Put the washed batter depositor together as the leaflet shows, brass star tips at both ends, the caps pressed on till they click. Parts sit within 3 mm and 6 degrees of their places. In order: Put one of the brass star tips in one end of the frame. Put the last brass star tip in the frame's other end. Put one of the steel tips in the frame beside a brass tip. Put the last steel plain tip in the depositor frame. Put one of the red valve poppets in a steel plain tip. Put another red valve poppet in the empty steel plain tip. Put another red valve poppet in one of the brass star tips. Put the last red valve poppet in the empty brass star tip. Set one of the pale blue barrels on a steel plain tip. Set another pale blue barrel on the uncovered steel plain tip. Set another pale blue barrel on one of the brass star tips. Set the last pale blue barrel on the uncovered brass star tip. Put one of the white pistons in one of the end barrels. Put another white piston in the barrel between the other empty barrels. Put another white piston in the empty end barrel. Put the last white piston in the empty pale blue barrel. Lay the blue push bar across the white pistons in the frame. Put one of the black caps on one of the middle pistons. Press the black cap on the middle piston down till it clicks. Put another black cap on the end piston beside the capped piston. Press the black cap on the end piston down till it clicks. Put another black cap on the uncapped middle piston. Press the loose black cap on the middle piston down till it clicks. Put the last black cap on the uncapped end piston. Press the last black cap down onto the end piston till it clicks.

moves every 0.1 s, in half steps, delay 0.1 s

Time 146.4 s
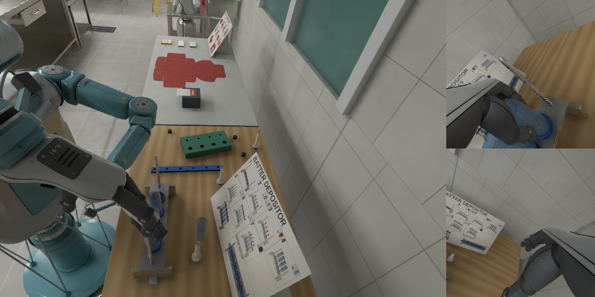C543 R467577295500600500599500485096t515488623i521606624m504606625e405584272 L462677337506600498409507540033t516478625i524429625m506430625e442628421

L508508498502500508500
L504508499501500504500
L502506499
hold
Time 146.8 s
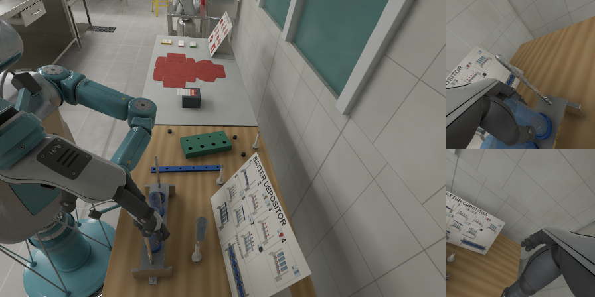C543 R467577295500600500599500485096t515488623i521606624m504606625e405585272 L463679336502600500408502540033t515477624i524429625m506429625e442628420

L500500500
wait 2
Lt500493499i500503500m500504499
Lt500498500i500501500m500501500
Lt500501500i500499500m500499500
Lt500501500i500499500m500498500
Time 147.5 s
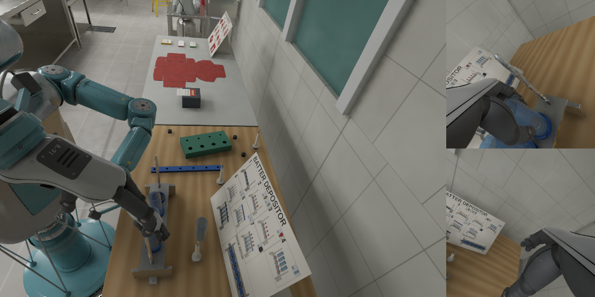C543 R467577295500600500599500485096t515488623i521606624m504606625e405585272 L463679336502600500408502540034t515478624i524429625m506429625e441628420

Lt500502500i500498500m500498500
Lt500502500i500497500m500497500
Lt500507500i500493500m500494500
Lt500506500
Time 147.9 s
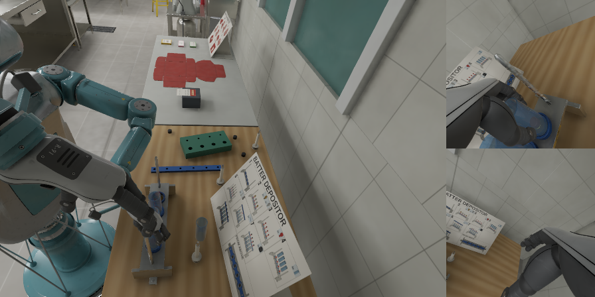C543 R467577295500600500599500485096t515488623i521606624m504606625e405585272 L463679336502600500408502540040t515480625i524426625m506426625e442628420

hold
hold
Lm501499500
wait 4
L500498500
L500490500
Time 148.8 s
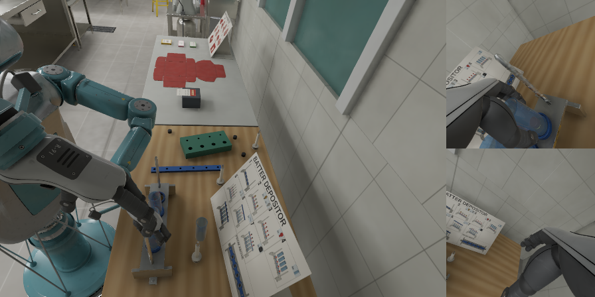C543 R467577295500600500599500485096t515488623i521606624m504606625e405585272 L463679336502600500408502540050t515486625i524421625m507421625e442628420

L500468500e504476499
L500446500
L500432500
L503434503500498500500
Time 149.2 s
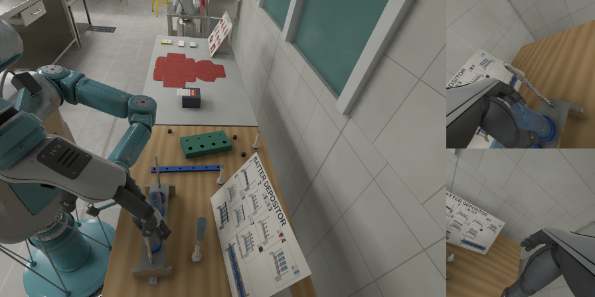C543 R467577295500600500599500485096t515488623i521606624m504606625e405584272 L463673336503600500408502540050t515486625i524421625m507421625e442624420

L517448510500496500500
L536464519500492500500t500502500i500498500m500497500
L560476531501484502500
L575484538501474502500e503484512
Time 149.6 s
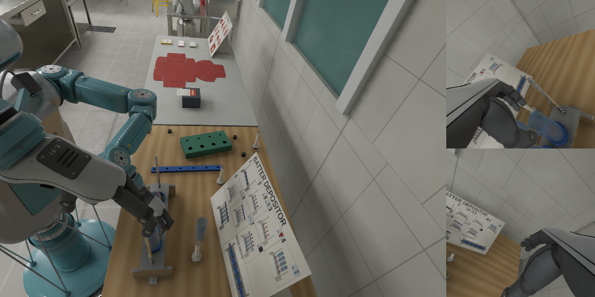C543 R467577295500600500599500485096t515488623i521606624m504606625e405584272 L467662338503600500407503537051t515486625i524420625m507420625e443619421

L572496536500468500500
L564508530500466500500
L554524524500464500500
L547534520500464500500
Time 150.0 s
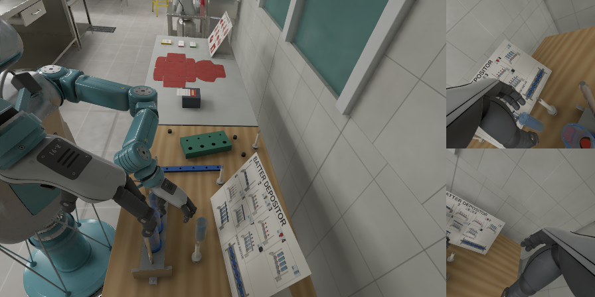C543 R467577295500600500599500485096t515488623i521606624m504606625e405585272 L481661346501600500401501517054t515488625i524419625m507418625e443617422

L542540517500464500500
L542540517500466500500
L545540521500466500500
L547538520500468500500
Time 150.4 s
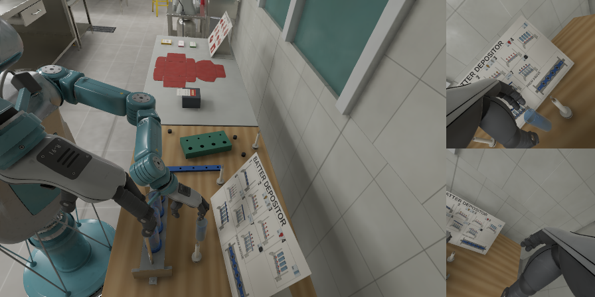C543 R467577295500600500599500485096t515488623i521606624m504606625e405584272 L491668350500600500400500491054t515488625i524419625m507418625e442621417

L545536521500474500500
L536530517499482498500
L519516509
L507506502500498500500
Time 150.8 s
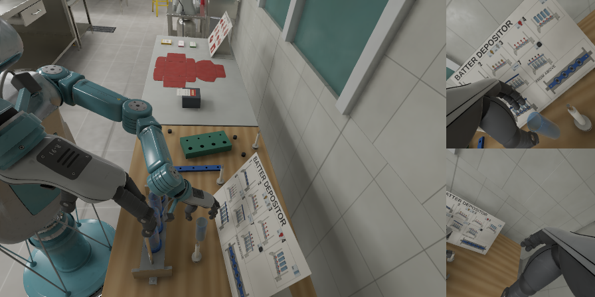C543 R467577295500600500599500485096t515488623i521606624m504606625e405584272 L500676354500600500404500472054t515488625i524419625m507418625e440624411

hold
L500500500
hold
L500514500
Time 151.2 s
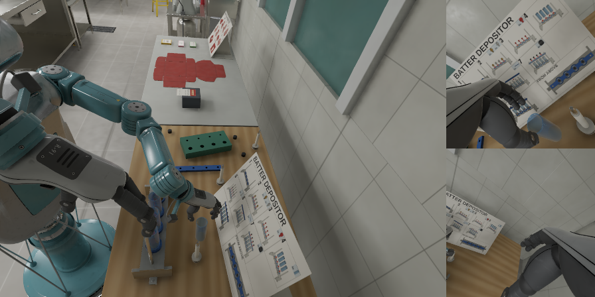C543 R467577295500600500599500485096t515488623i521606624m504606625e405584272 L501677354500600500404500471054t515488625i524419625m507418625e440624411

L499534498
L499552498e493518496
L500558500
L501562502
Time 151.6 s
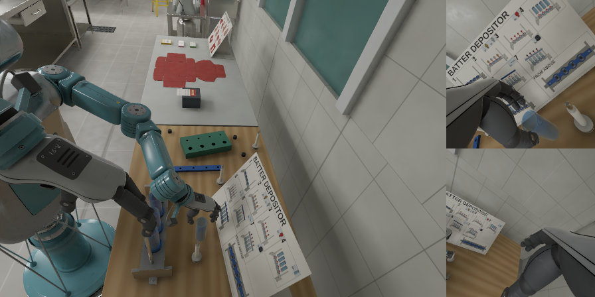C543 R467577295500600500599500485096t515488623i521606624m504606625e405585272 L501683354500600500404500471054t515488625i524419625m507418625e439627410

L500562500t500498500i500501500m500501500
L499550498t500495500i500505500m500505500
L500530500t500495500
L500512500499500498500t500495500i500505500m500505500
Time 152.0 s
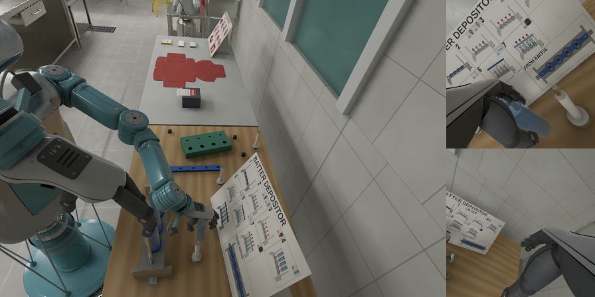C543 R467577295500600500599500485096t515488623i521606624m504606625e405585272 L501695354499600500404500471052t515486625i524420625m507419625e437633407

Lt500496500i500505500m500505500
Lt500496500i500505500m500505500
Lt500496500i500505500m500505500
Lt500496500i500505500m500505500
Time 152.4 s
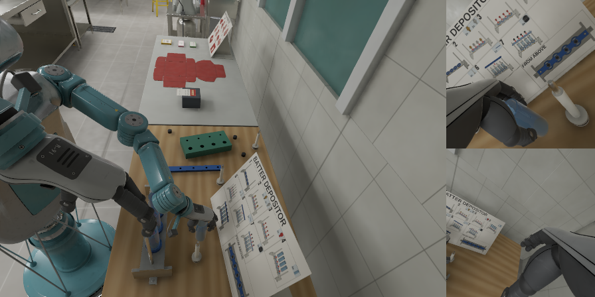C543 R467577295500600500599500485096t515488623i521606624m504606625e405584272 L501696354500600500404500471040t515481625i524427625m507426625e436634407

Lt500499500i500505500m500505500
Lt500498500i499501500m500501500
Lt501493498i499502499m500502499
L500492500t501487497i499503498m499503498
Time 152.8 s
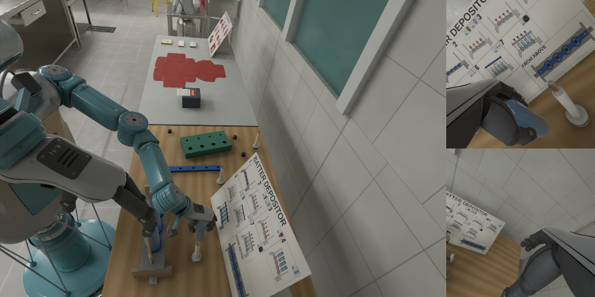C543 R467577295500600500599500485096t515488623i521606624m504606625e405584272 L501696354500600500404500471036t515481625i524430626m507430626e436634407

L500480500t501486497i499505499m499505498
L500470500i499506499m500506498
L500466500t500489498i499507499
L500474500
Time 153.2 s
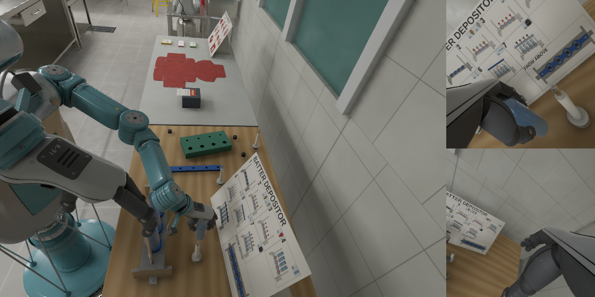C543 R467577295500600500599500485096t515488623i521606624m504606625e405584272 L501693354500600500404500471034t515478624i524429625m506429625e437632408

hold
L500498500
hold
hold
L494484514
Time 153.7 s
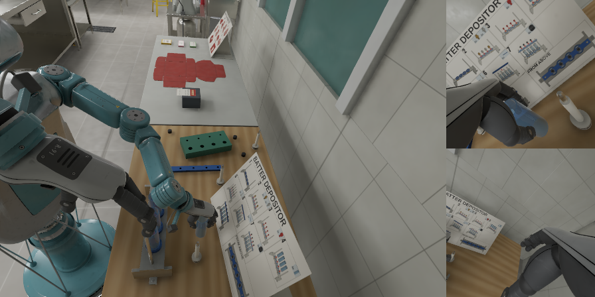C543 R467577295500600500599500485096t515488623i521606624m504606625e405584272 L501690354500600500404500471034t515478624i524430625m507429625e438631409

L486466533500502500500
L478448556499504498500e527476592
L468440571501506496500e525470607
L460438580503508495500e516470612
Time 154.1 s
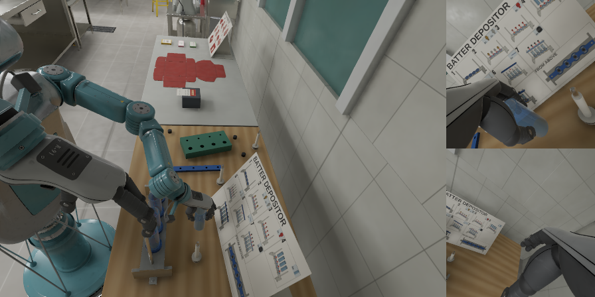C543 R467577295500600500599500485096t515488623i521606624m504606625e405585272 L498683360501600500404501472034t515478624i524430625m507429625e441628419

L451440578503510495500e506472606
L439442571500510494500e500474598
L425450560500510494500e494480585
L410464541503510495500e492486560
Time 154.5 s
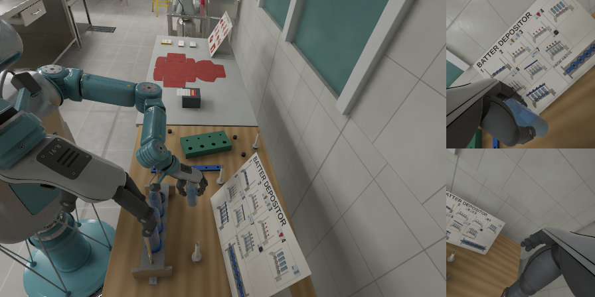C543 R467577295500600500599500485096t515488623i521606624m504606625e405584272 L488671376507600500402507479034t515478624i524430625m507429625e443623442

L399476524503508495500e493494535
L392492509501508496500e497500511
L398506499501508498500e501498496
L421520493e505492482
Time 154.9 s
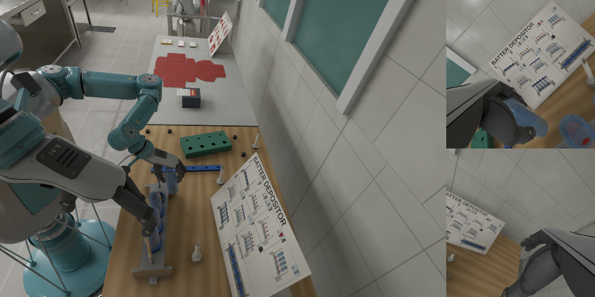C543 R467577295500600500599500485096t515488623i521606624m504606625e405585272 L468665382512599500402512485034t515478624i524430625m507429625e442621451

L448526492502502499500e506490478
L474522495e504494484
hold
hold
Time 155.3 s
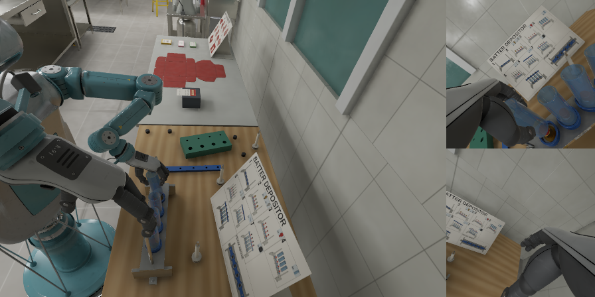C543 R467577294500600500599500485096t515488623i521606624m504606625e405584272 L456669380513599500402513488034t515478624i524430625m507429625e443620448

hold
L499500498
L499502498
L500508500
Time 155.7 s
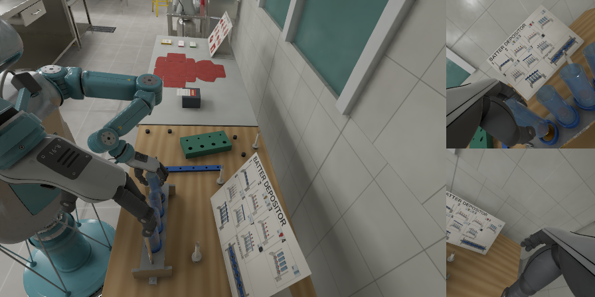C543 R467577295500600500599500485096t515488623i521606624m504606625e405584272 L456670380513599501402513488034t515478624i524430625m507429625e443620448

L500512500
L502512499
L502510499
L500512500
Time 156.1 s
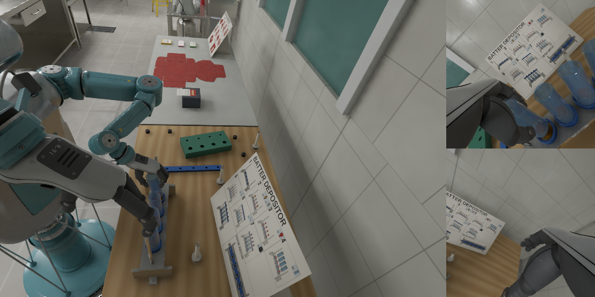C543 R467577295500600500599500485096t515488623i521606624m504606625e405584272 L456672380513599501402513488034t515478624i524430625m507429625e443621447

L500512500501500498500
L499512498
L501510498
L502512499
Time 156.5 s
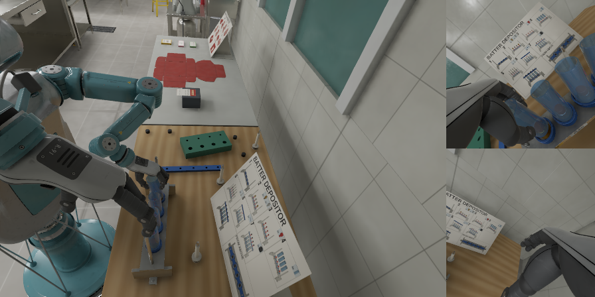C543 R467577295500600500599500485096t515488623i521606624m504606625e405584272 L456674380514599501402514488034t515478624i524430625m507429625e443622447

L500512500
L498508501
L496504499
L500504500500500506500
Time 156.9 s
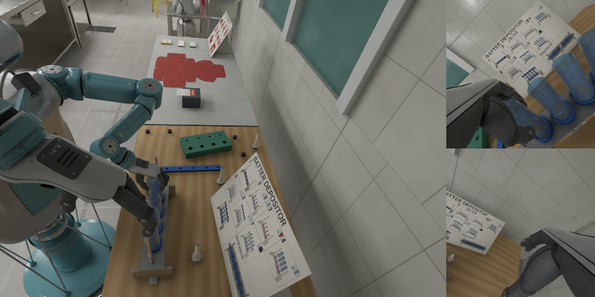C543 R467577295500600500599500485096t515488623i521606624m504606625e405584272 L456676380514599501402514488034t515478624i524430625m507429625e442624447

L506506500498500515500
L511506501497500518500
L511506501497500513500
L509506502498500509500
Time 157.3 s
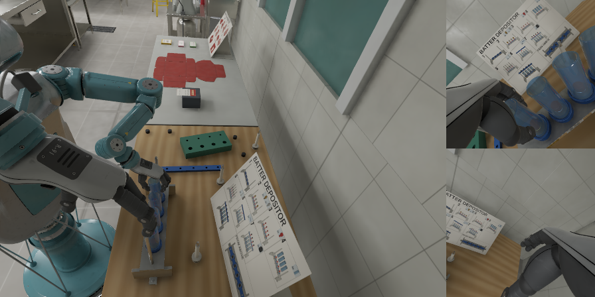C543 R467577295500600500599500485096t515488623i521606624m504606625e405584272 L457678380505600500401505488034t515478624i524430625m507429625e442624449

L504508501
L502508501501500502500
hold
hold
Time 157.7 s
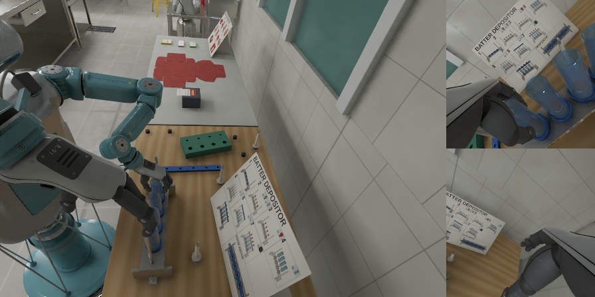C543 R467577295500600500599500485096t515488623i521606624m504606625e405584272 L458679380502600500401502488034t515478624i524430625m507429625e442625450

hold
Lt500493499i500504499m499504499
Lt500498500i500501500m500501500
Lt500501500i500499500m500499500
Lt500501500i500498500m501498500
Lt500502500i500498500m500498500
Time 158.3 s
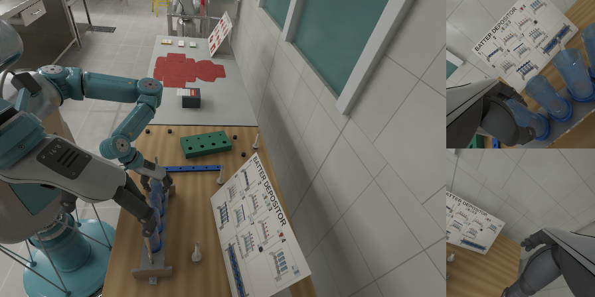C543 R467577295500600500599500485096t515488623i521606624m504606625e405584272 L458679380502600500401502488036t515479624i524429625m507428625e442625450

Lt500502500i500497500m500497500
Lt500506500i500493500m500494500
hold
Lm500496500
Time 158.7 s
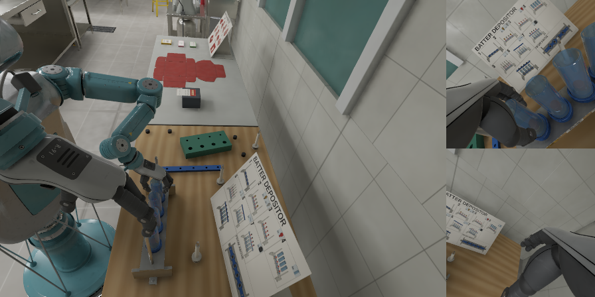C543 R467577295500600500599500485096t515488623i521606624m504606625e405584272 L458679380502600500401502488042t514482624i524426625m507425625e442625450

hold
Lt501500500
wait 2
L500498500
L500490500e502488499
L500468500e504474499
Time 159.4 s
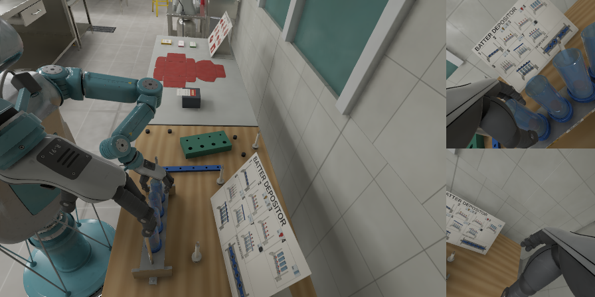C543 R467577295500600500599500485096t515488623i521606624m504606625e405584272 L458679380502600500401502488050t515486624i524421625m507421625e442625450

L500444500
L500424500
L507420502t500496500i500504500m500504500e501446504
L519434507t500490500i500510500m500510500e499448511
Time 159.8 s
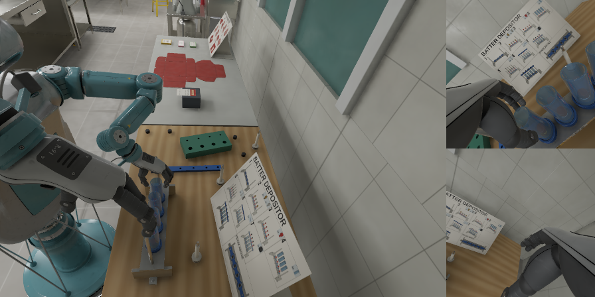C543 R467577295500600500599500485096t515488623i521606624m504606625e405585272 L458669380502600500401502488050t515486624i524421625m507421625e442618450

L535454515t500497500i500501500m500501500
L559476525i500501500m500501500
L578492535t500498500i500504500m500504500
L588510540t500496500i500505500m500505500
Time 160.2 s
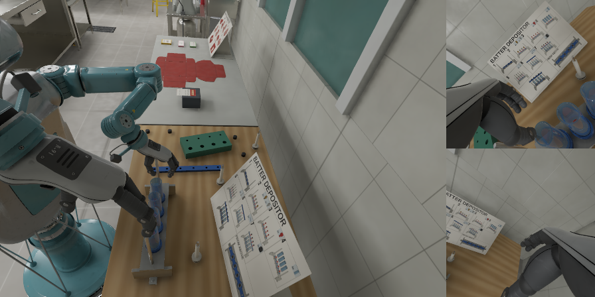C543 R467577295500600500599500485096t515488623i521606624m504606625e405585272 L465658383502600500401501488041t515481624i524425625m507425625e442611454

L593522543i500505500m500505500
L593528543500502500500t500495500i500503500m500503500e492510523
L593530543t500496499m500503499e493508519
L591532545500500500500t499500500m500501500e495512512
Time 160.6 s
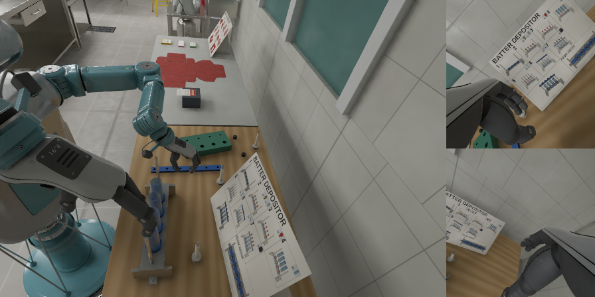C543 R467577295500600500599500485096t515488623i521606624m504606625e405584272 L484662392501600500401501488031t515477624i524431626m507431625e440613460

L589530550t500499500e498516507
L588528555e498514507
L583524560
L572522567500500500500
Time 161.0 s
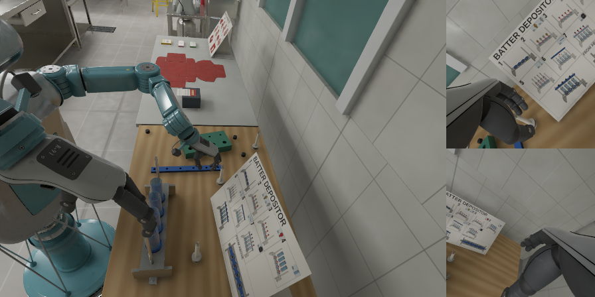C543 R467577295500600500599500485096t515488623i521606624m504606625e405585272 L503668402500600500401500488028t515475624i524432626m507432625e439615462

L562518568
L547520558
L530518541
L515512523
